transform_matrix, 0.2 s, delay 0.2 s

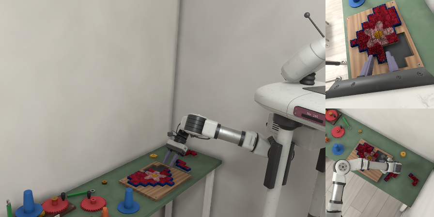R 719 244 65, -22 62 -76, 94 33 0, 35. Base. Camera -539 1036 814, 83 -48 -29, -49 -87 6
matrix: -0.248 0.943 -0.220 0.719 0.713 0.332 0.617 0.244 0.655 -0.004 -0.755 0.065; gripper: 0.035
base: 0.000 0.000 0.000

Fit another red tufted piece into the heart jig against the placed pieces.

matrix: 0.134 0.987 0.084 0.738 0.811 -0.158 0.564 0.212 0.570 -0.008 -0.822 0.070; gripper: 0.043
